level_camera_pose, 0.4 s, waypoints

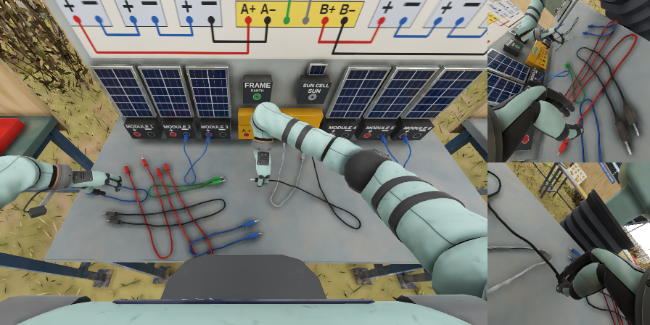R 61 570 329, -4 100 0, -8 -1 -100, 8, tips 13 27 105, 18 48 105, 3 48 105. L -403 542 277, -6 99 12, -90 0 -43, 26, tips 13 -20 105, 18 -58 105, 4 -59 105. Base. Head 0 54. Camera 632, 0 82 57, 100 0 0
R515643332496600500492499400008t500500500i500500500m500500500 L399635319494599512410500457026t500500500i500500500m500500500 B500500500 E500500

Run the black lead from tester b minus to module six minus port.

R534623333497600509446506416000t502521492i499488495m501494497 L399635319494599512410500457025t500499500
